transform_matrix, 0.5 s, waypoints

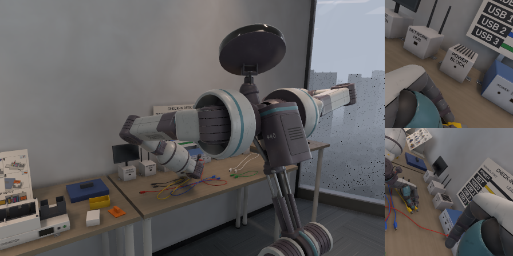R 589 -493 1087, 15 11 -98, 61 77 18, 9, tips 22 37 153, 23 79 155, 9 54 93. L 724 -115 815, 48 -66 -58, -79 -61 4, 0, tips 24 -44 153, 25 -71 155, 8 -54 90. Base. Camera -573 737 1425, 81 -55 -18, -56 -83 0
right matrix: -0.778 0.609 0.154 0.589 0.626 0.772 0.109 -0.493 -0.052 0.182 -0.982 1.087; gripper: 0.009; thumb: 0.022 0.037 0.153; index: 0.023 0.079 0.155; middle: 0.009 0.054 0.093
left matrix: 0.379 -0.792 0.480 0.724 -0.437 -0.610 -0.662 -0.115 0.816 0.041 -0.576 0.815; gripper: 0.000; thumb: 0.024 -0.044 0.153; index: 0.025 -0.071 0.155; middle: 0.008 -0.054 0.090
base: 0.000 0.000 0.000

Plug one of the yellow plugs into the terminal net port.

right matrix: -0.778 0.609 0.154 0.590 0.626 0.772 0.110 -0.493 -0.052 0.182 -0.982 1.087; middle: 0.009 0.054 0.092
left matrix: 0.382 -0.791 0.477 0.725 -0.439 -0.610 -0.660 -0.115 0.813 0.043 -0.580 0.819; thumb: 0.024 -0.069 0.144; index: 0.029 -0.047 0.145; middle: 0.009 -0.054 0.082
